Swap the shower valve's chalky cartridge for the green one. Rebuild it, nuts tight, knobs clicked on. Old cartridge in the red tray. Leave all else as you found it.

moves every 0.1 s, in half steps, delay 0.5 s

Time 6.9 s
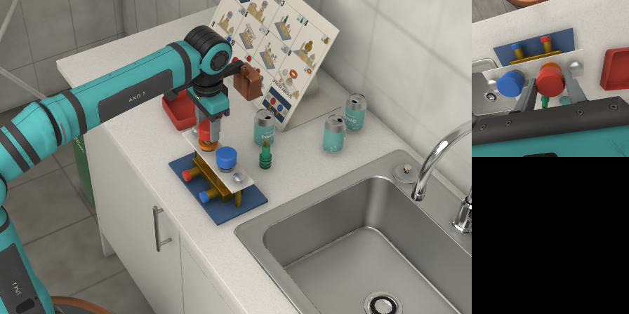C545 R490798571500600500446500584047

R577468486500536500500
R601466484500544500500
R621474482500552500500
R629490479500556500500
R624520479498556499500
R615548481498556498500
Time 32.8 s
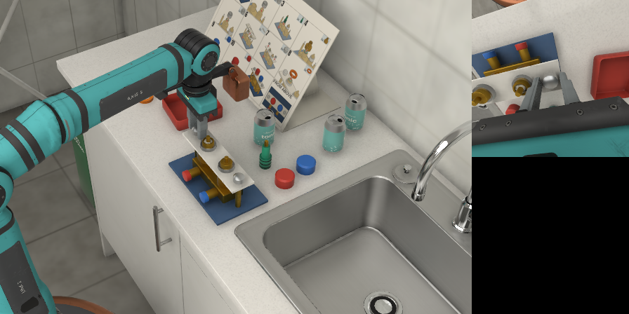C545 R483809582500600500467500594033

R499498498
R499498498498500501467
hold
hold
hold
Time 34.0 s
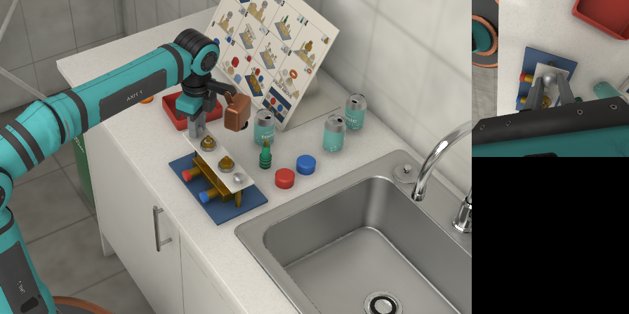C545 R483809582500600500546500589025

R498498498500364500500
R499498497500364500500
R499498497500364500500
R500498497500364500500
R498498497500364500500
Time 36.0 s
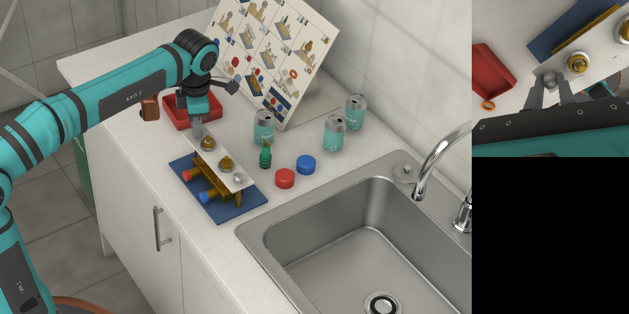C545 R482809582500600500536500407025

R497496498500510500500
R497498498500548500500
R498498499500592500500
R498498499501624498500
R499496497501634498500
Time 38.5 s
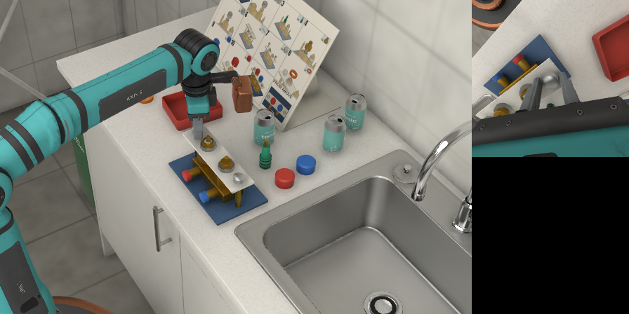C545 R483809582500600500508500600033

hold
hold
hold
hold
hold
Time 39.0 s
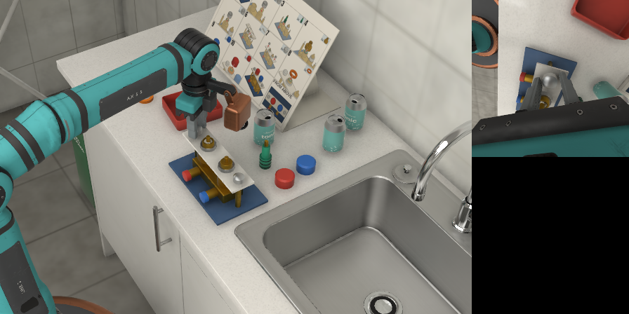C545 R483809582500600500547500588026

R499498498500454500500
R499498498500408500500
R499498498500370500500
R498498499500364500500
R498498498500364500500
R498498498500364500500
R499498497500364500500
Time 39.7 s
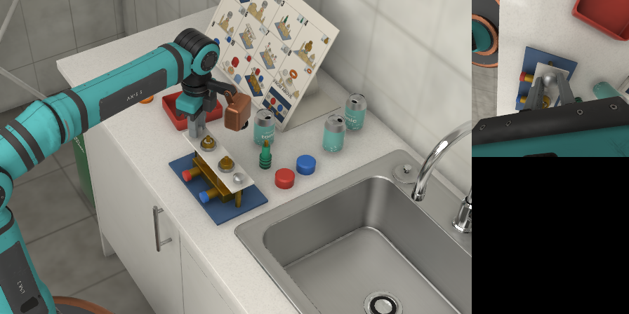C545 R483809582500600500534500594025

R499498497500364500500
R500498497500364500500
R498498497500364500500
R499498496500362500500
R499498496500362500500
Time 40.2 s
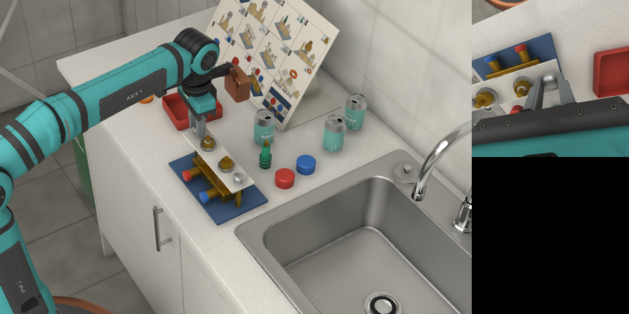C545 R483809583500600500437500577025

R500498496500364500500
R501498496500364500500
R502498496500364500500
R500498497500364500500
R500498497498364501500
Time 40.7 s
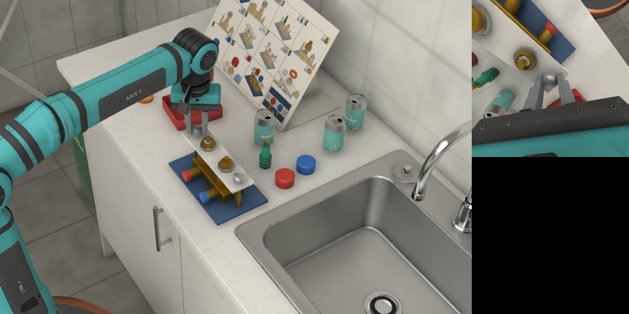C545 R483809583500600500401500483025

R501498497498364501500
R501498498500364500500
R502498498500372500500
R502498498500410498500
R503498499501454498510
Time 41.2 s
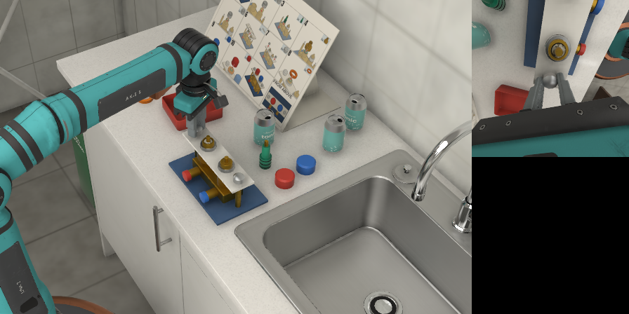C545 R483809583500600500465500406025

R501498498501488498508
hold
hold
R498498499498508499500
R498498499500548500500
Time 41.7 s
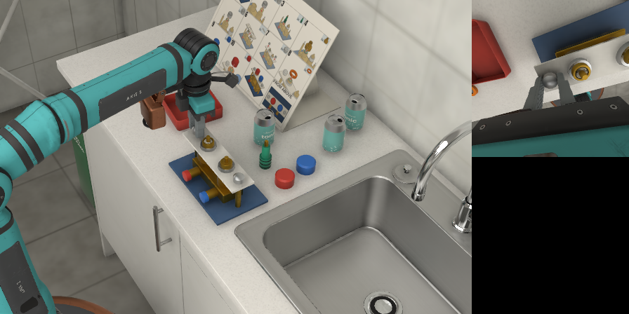C545 R483809582500600500552500414025

R498498499500592500500
R496496498500626500500
R499498497500634500500
R498498498500636500500
R500498498500636500500
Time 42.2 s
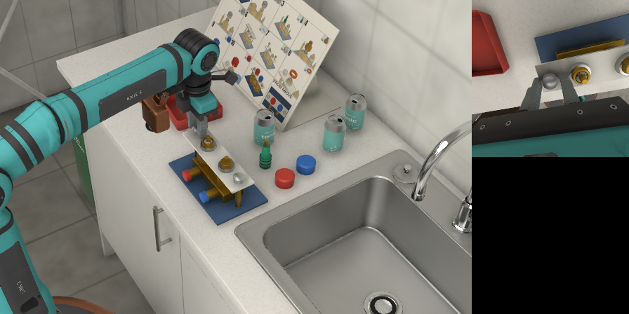C545 R483809582500600500552500414033

R498496499502636499500
R499498498502636499500
R497498497502636499500
R497498498500638500500
R498498499500638500500
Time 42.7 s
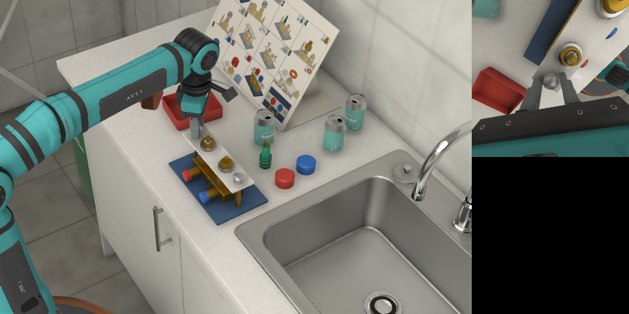C545 R483809582500600499462499408033

R498498500500636498500
R498498498500636498500
R498496498500636498500
R499496498500636500500
R499498498500636500500
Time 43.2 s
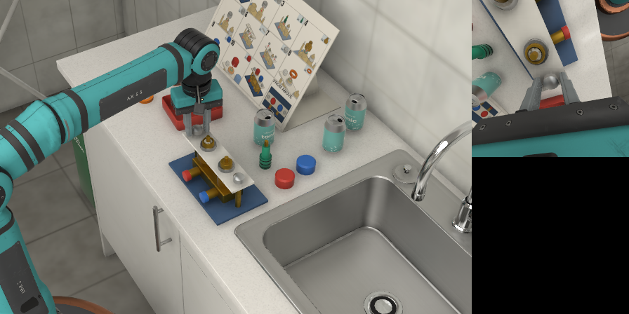C545 R483809582500600500401500488033

R499498499501636499500
R497498498501636498500
R498498499501636498500
R498498498500636500500
R498498498498636500500
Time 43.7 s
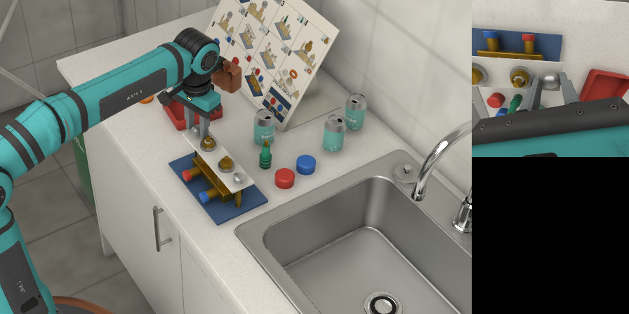C545 R483809583500600500439500580033

R498498499498636501500
R497498499500636500500
R499498498500636500500
R500496497500636500500
R499496497500638500500
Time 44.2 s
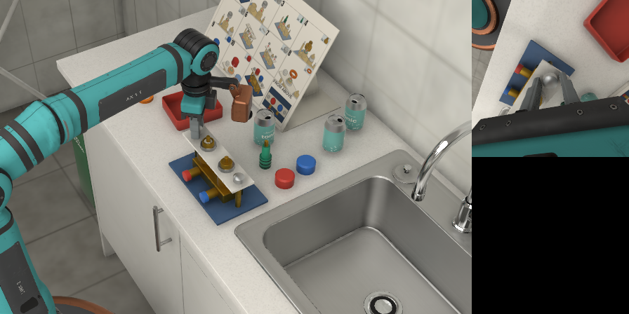C545 R483809582500600500539500592033

R498498500500638500500
R498498498500630500500
R498498498500590500500
R499498498
hold
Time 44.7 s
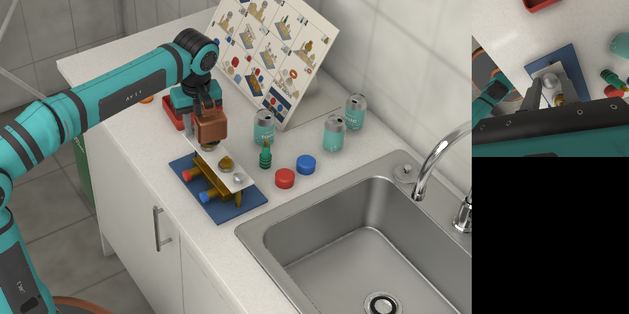C545 R483809582500600500599500513033

R499498498501500502467
hold
R499498498500500500500
hold
hold
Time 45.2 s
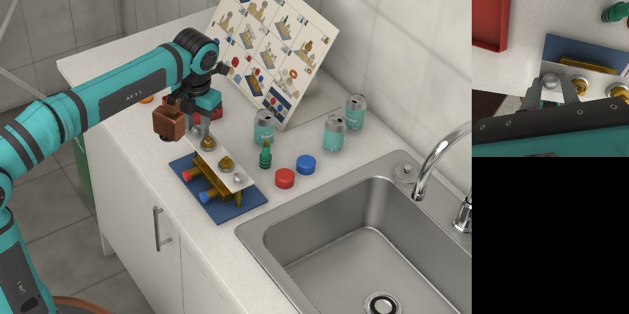C545 R483809582501600500583499444033

hold
R501498497500452500500
R501498497500406500500
R501498497500370500500
R499496498500364500500
R500496498500362500500
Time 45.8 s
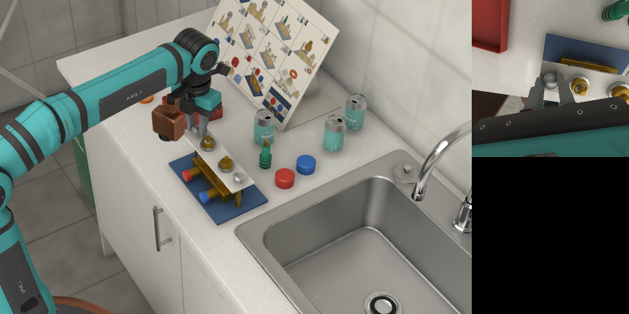C545 R483809583500600500583500444024

R500496498500362500500
R501496498500362500500
R501496498500362500500
R500496497500362500500
R500496497500362500500
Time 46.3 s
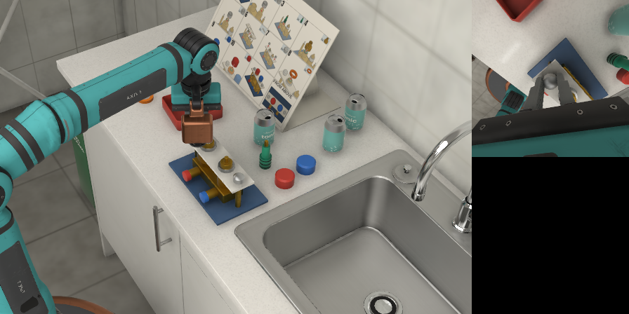C545 R483809583500600500597500526024

R501496497500362500500
R501496498500362500500
R502496498500362500500
R502496498500362500500
R501496498500362500500
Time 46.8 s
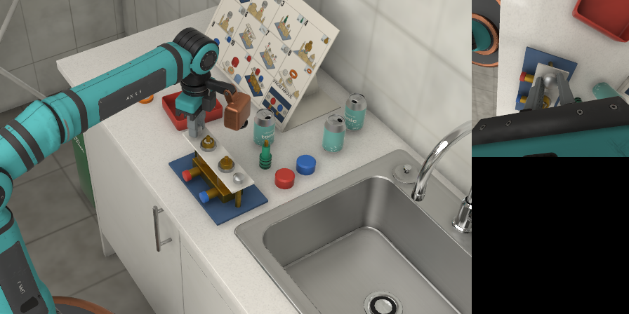C545 R483809583500600500526500597024

R501496498500362500500
R501496499500362500500
R502496499500362500500
R500496500500362500500
R500496500500362500500
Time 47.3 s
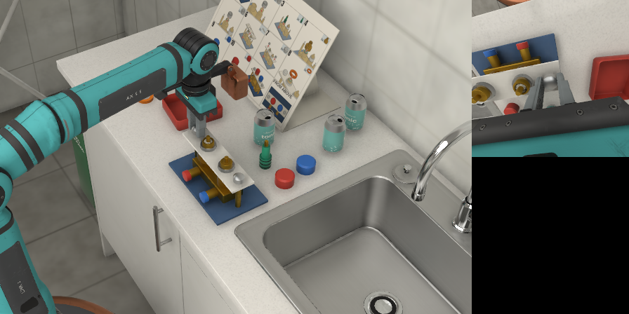C545 R483809582500600499429500570024

R500496500500362502500
R500494500499362502500
R500494500500362500500
R498494499500362500500
R499494498500364500500
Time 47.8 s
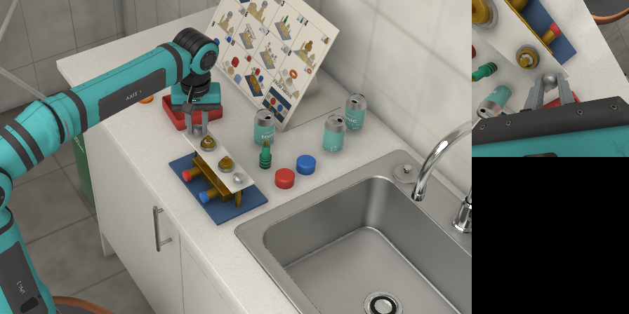C545 R483809582500600500404500474024

R499496498498364501500
R500498498498364500500
R498498498498370500500
R498496498500410500500
R499494497500456500500
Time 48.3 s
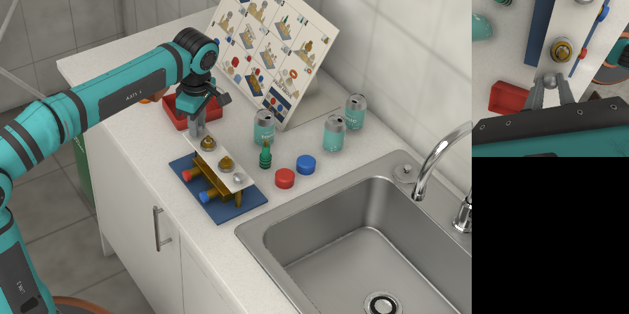C545 R483808582501600500475500403024

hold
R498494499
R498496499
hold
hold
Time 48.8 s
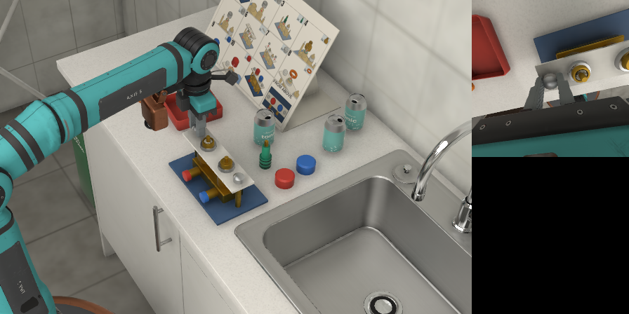C545 R483808582500600500553500415024

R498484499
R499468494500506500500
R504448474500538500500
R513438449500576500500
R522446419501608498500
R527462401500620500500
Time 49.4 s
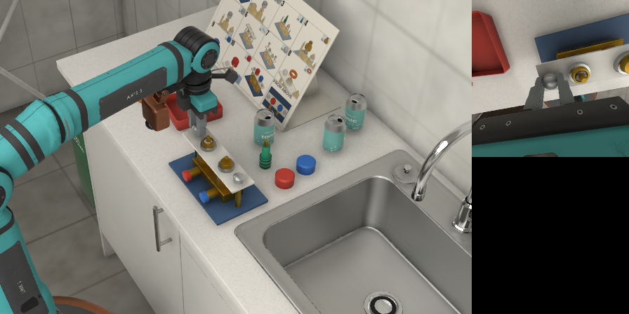C545 R483807583500600500553500415024

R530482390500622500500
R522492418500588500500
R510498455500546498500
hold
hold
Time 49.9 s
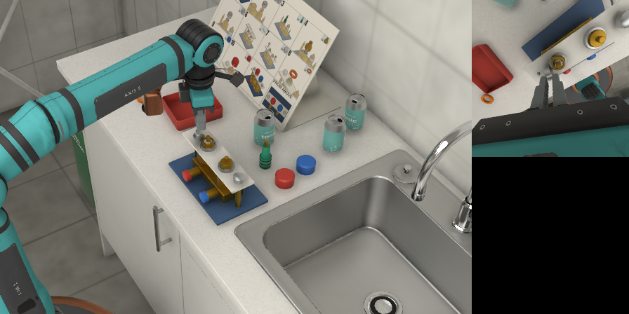C545 R486797571500600500500500400000

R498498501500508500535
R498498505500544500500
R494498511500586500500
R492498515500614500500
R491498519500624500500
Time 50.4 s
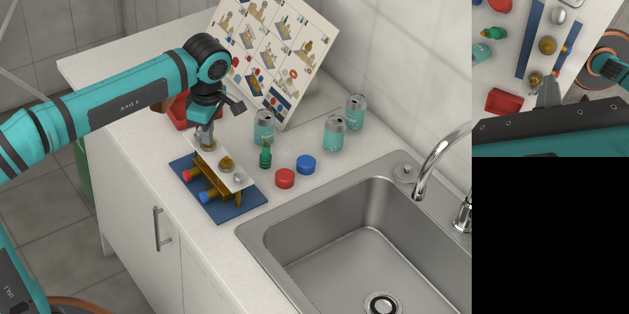C545 R489796561500600500462500408000

R493498518500626500500
R492498519501628498500
R493498517501626498500
R493498517500626498500
R492498518500626500500
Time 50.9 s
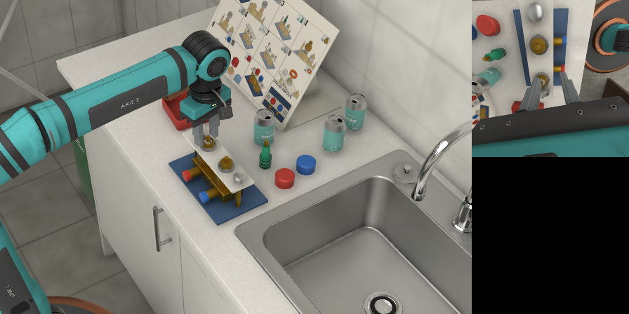C545 R489796563500600500416500445035

R491500518502628500500
R492500518502628499500
R492500517502626499500
R493500518500626500500
R493500517500626500500
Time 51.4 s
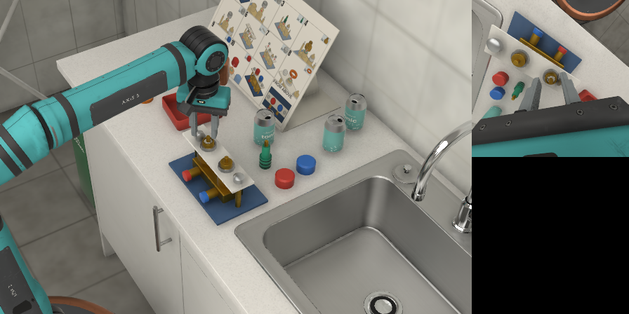C545 R487796567500600499408500538035

R493502517500626500500
R492502517500626500500
R492504516500626500500
R493506516500626500500
R493508514500626500500
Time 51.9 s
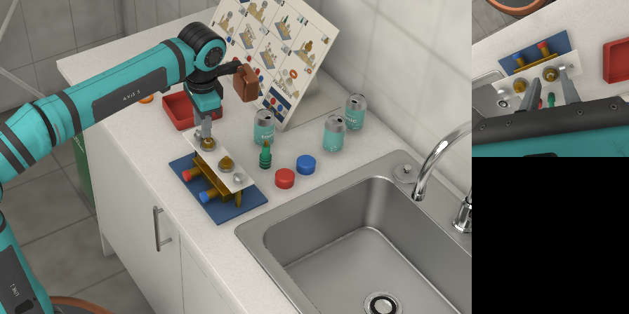C545 R486797572500600500480500598035

R495510510500620500500
R496508507500584500500
R499504502500542500500
R498498499
hold
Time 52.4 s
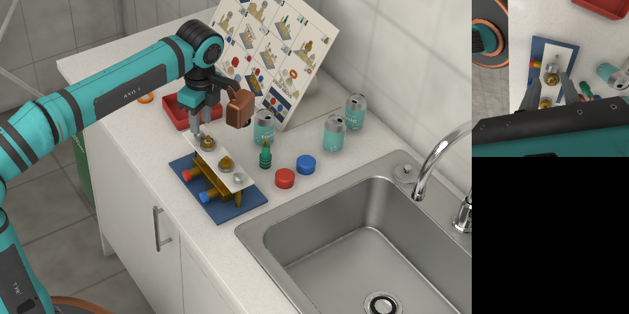C545 R485798575500600500569500572035

hold
R496506498507500503500
R496514500513500506500
R496524500513500506500
R498528499
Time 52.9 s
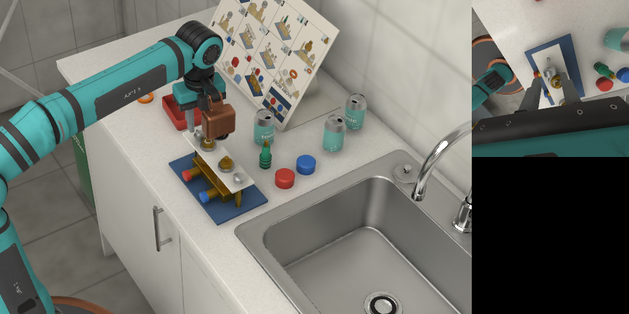C545 R485799576500600500591500542035

R498528499
R498522499
R498516499
R499510497
R499506497
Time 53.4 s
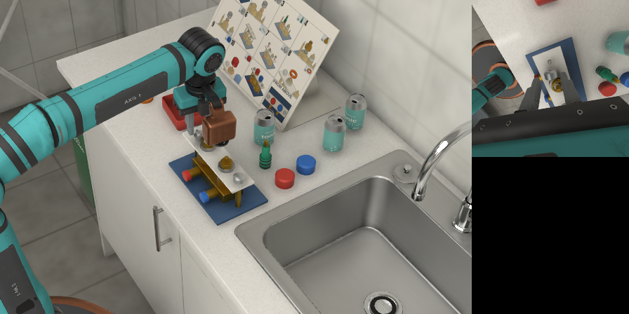C545 R484803577497600506591500542035

hold
hold
R498498499500500500478
hold
hold
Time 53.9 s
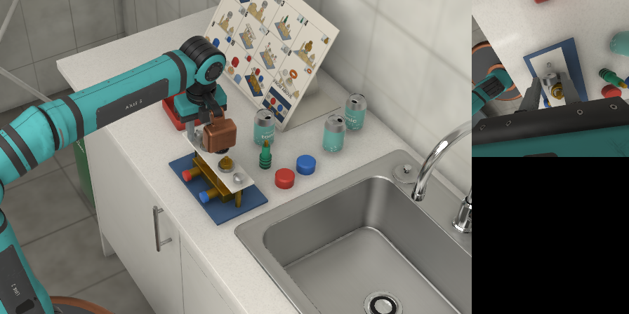C545 R485807577497600506591500542035

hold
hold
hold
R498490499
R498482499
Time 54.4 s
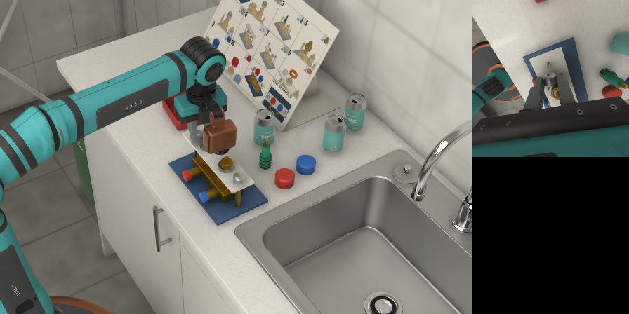C545 R485808577497600506591500542024

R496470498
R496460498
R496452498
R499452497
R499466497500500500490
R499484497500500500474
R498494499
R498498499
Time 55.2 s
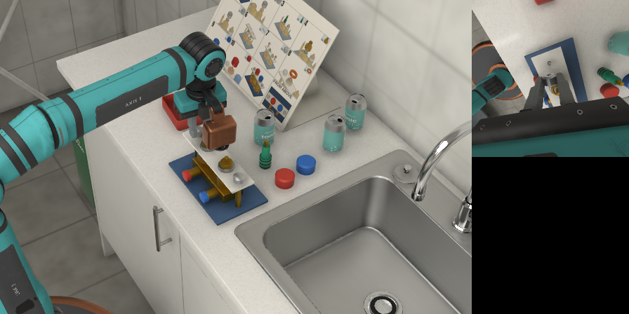C545 R484803577497600506591500542024

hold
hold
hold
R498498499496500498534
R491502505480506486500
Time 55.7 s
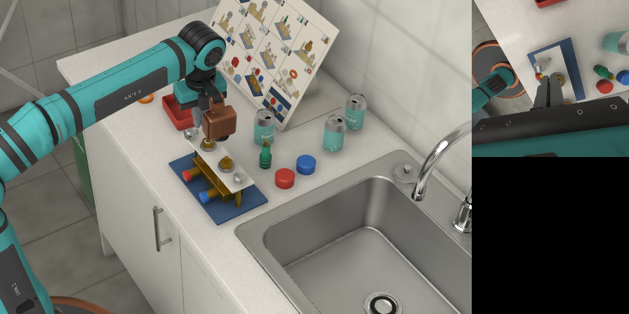C545 R485797577497600506591500542000

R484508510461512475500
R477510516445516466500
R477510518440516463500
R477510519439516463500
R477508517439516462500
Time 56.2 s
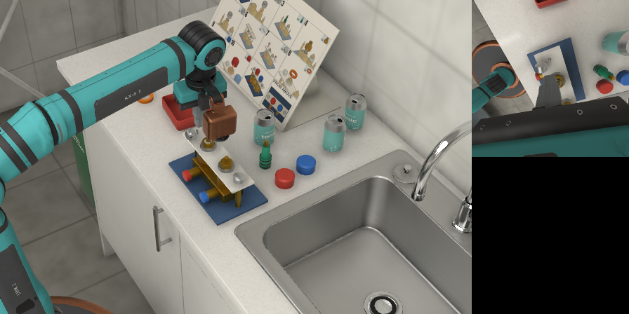C545 R485797577497600505591500542012

R475506517439518462500
R475502517443516464500
R482500511459512476500
R491498503
hold
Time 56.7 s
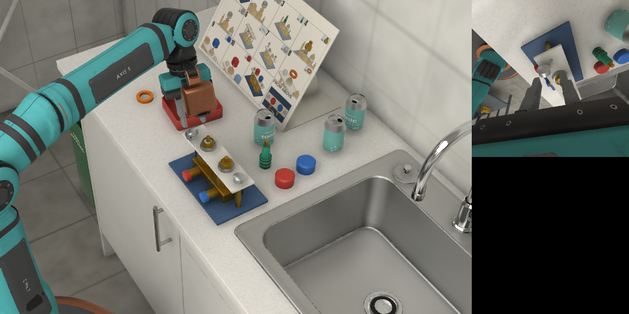C545 R480800580521591464594492532034

hold
hold
R503508490
R505516483
R510526474
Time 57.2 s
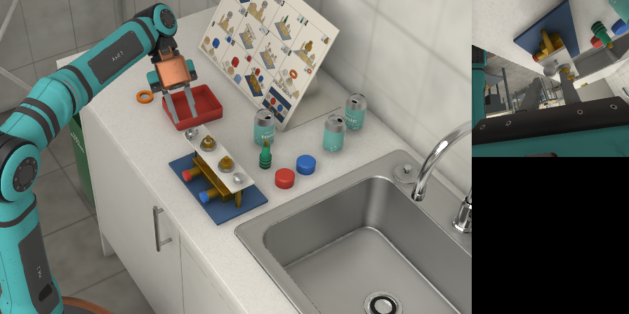C545 R477801583532569435594482528034

R510526472
R510524474
R508518479
R505512485
R503508488
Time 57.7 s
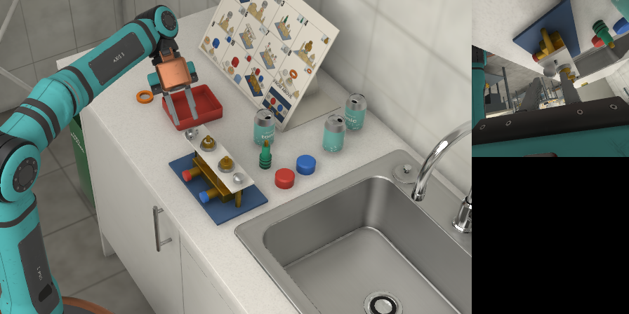C545 R477803582531570435595483528034

hold
hold
hold
R499498498501500498479
hold
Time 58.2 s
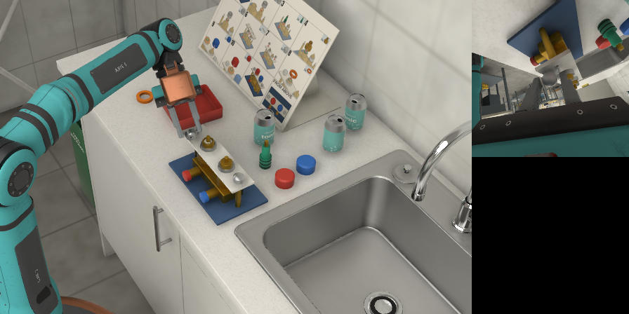C545 R480807577531570436595483528034

hold
hold
hold
hold
R499490498
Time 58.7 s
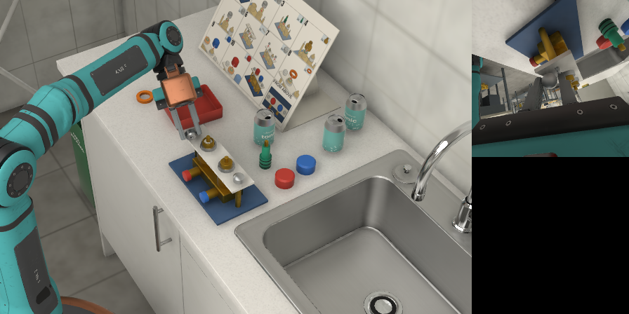C545 R480808577532570436594482528025

R499482498
R499470498
R499462498
R499454498
R499452498
R499464498
hold
R497494497500500500500
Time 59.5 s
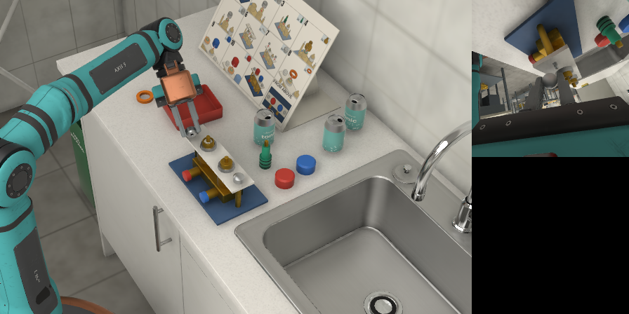C545 R480804577532570436594482528024

hold
hold
R500488477508502502500
R503482453517504505500
R510480424527506508500
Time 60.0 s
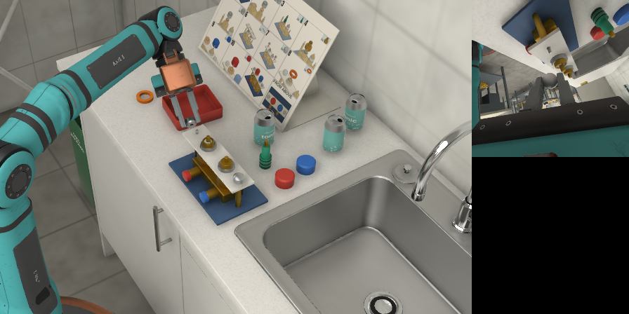C545 R480798577532570436594483528024

R517486407533506509500
R527494395537508509500
R535500389539508509500
R536508387539508508500
R538512393539508509500
R537516399537508508500
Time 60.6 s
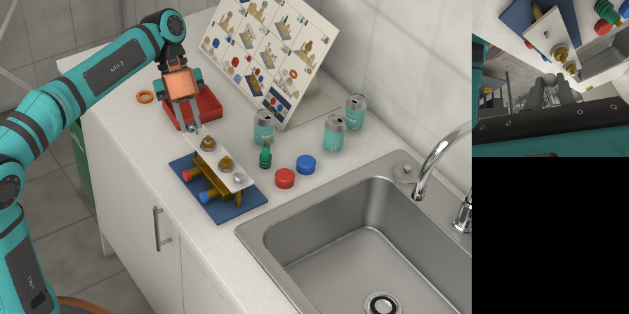C545 R482796566527579445596483523024

R538518404535508509500
R537522408533508508500
R537524409533508509500
R536532411533508509500
R538536410534508508500
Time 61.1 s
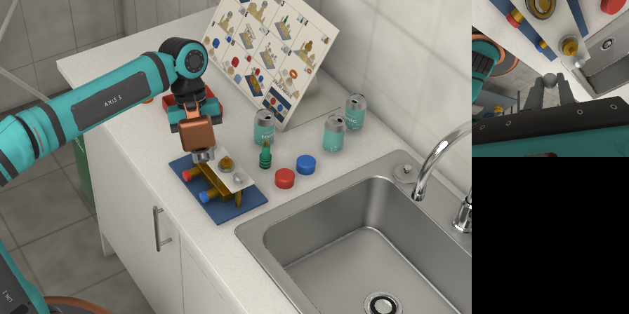C545 R490798543517594470598486512024

R538542412534508508500
R539552413534508509500
R535562419534508511500
R532574428534508510500
R525578442528506508500
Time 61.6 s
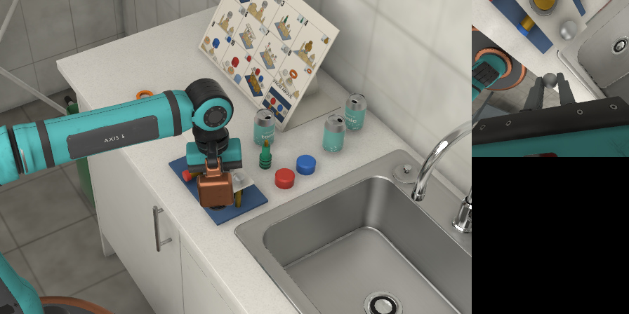C545 R498804523509600495600492503024

R517578460518504503500
R509570478
R502552490
R500536498
R498522500
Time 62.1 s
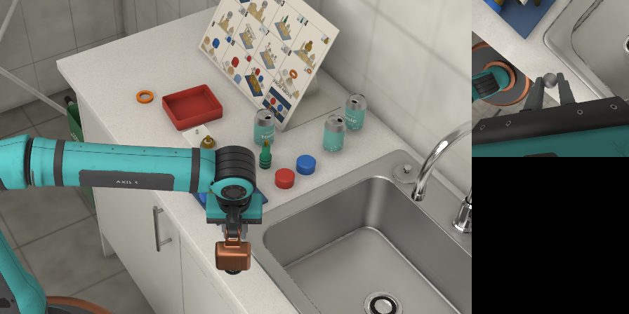C545 R506819506502598521600499496024

R498516500
R498512500
R498508500
R498504500
R498504500500500502516
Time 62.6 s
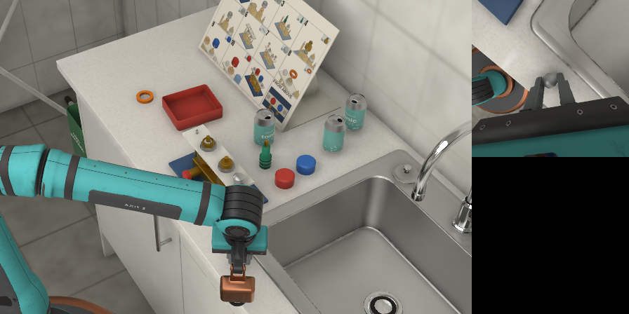C545 R508830503501597524600500495024

hold
hold
hold
hold
hold
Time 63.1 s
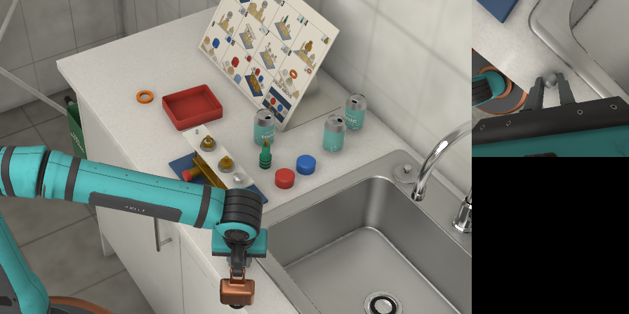C545 R507832503502597524600500495035

hold
hold
hold
R498498502
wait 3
R498480492472500501500
R498456492450504502500
R499428516452520502500
R499414552474542501500
R499410584492560501500
